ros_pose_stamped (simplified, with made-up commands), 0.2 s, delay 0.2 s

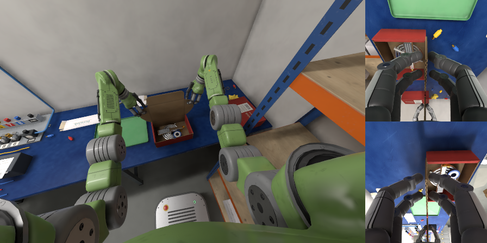R 661 -155 202, -3 34 -94, -99 -11 -1, 8, tips 18 -12 147, 18 12 147, -18 12 147, -18 -14 147. L 625 149 201, 5 -34 -94, 99 12 1, 7, tips 18 9 147, 18 -14 147, -18 -14 147, -18 14 147. Base. Head -10 54. Camera 108 -12 761, 58 -10 -81, -17 -99 0
right_pose: {position: {x: 0.6609, y: -0.1552, z: 0.2017}, orientation: {x: -0.736, y: 0.655, z: 0.126, w: 0.119}}
right_gripper: {position: 0.0084}
right_thumb: {thumb_x: 0.0183, thumb_y: -0.0123, thumb_z: 0.1467}
right_index: {index_x: 0.0184, index_y: 0.0121, index_z: 0.1470}
right_middle: {middle_x: -0.0184, middle_y: 0.0118, middle_z: 0.1470}
right_ring: {ring_x: -0.0184, ring_y: -0.0137, ring_z: 0.1468}
left_pose: {position: {x: 0.6249, y: 0.1487, z: 0.2009}, orientation: {x: 0.655, y: 0.735, z: -0.112, w: 0.135}}
left_gripper: {position: 0.0069}
left_thumb: {thumb_x: 0.0184, thumb_y: 0.0091, thumb_z: 0.1469}
left_index: {index_x: 0.0184, index_y: -0.0138, index_z: 0.1468}
left_middle: {middle_x: -0.0184, middle_y: -0.0141, middle_z: 0.1467}
left_ring: {ring_x: -0.0184, ring_y: 0.0137, ring_z: 0.1467}
base: {forward: 0.0000, left: 0.0000, turn_left: 0.000}
head: {pan: -0.166, tilt: 0.940}

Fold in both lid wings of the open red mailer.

right_pose: {position: {x: 0.6574, y: -0.1548, z: 0.2017}, orientation: {x: -0.700, y: 0.692, z: 0.122, w: 0.128}}
right_gripper: {position: 0.0000}
right_thumb: {thumb_x: 0.0183, thumb_y: -0.0042, thumb_z: 0.1468}
right_index: {index_x: 0.0184, index_y: 0.0044, index_z: 0.1470}
right_middle: {middle_x: -0.0184, middle_y: 0.0080, middle_z: 0.1472}
right_ring: {ring_x: -0.0184, ring_y: -0.0048, ring_z: 0.1469}
left_pose: {position: {x: 0.6212, y: 0.1480, z: 0.2009}, orientation: {x: 0.616, y: 0.768, z: -0.105, w: 0.140}}
left_gripper: {position: 0.0005}
left_thumb: {thumb_x: 0.0184, thumb_y: 0.0061, thumb_z: 0.1462}
left_index: {index_x: 0.0184, index_y: -0.0074, index_z: 0.1468}
left_middle: {middle_x: -0.0184, middle_y: -0.0063, middle_z: 0.1468}
left_ring: {ring_x: -0.0184, ring_y: 0.0059, ring_z: 0.1467}
base: {forward: -0.0001, left: -0.0001, turn_left: 0.000}
